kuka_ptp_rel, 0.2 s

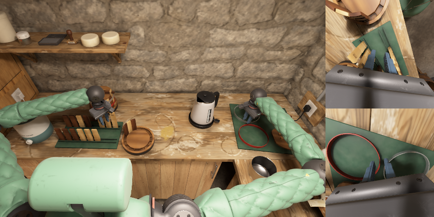R joints 120 82 -123 88 -86 86 -104, 681 -775 982, 0 0 -100, 95 31 0, 26. L joints 97 46 -87 122 98 -94 122, 632 127 1077, 1 0 -100, -71 70 0, 25. Torso joints 643. Base. Camera -91 -176 1873, 71 -4 -70, -5 -100 0

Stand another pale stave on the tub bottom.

R: PTP_REL {A1 -0.06, A2 -0.02, A3 -0.03, A4 -0.06, A5 0.03, A6 -0.08, A7 -0.05}
L: PTP_REL {A1 0.75, A2 3.56, A3 -0.84, A4 1.59, A5 0.37, A6 0.26, A7 17.11}
L: GRIP(28.3)
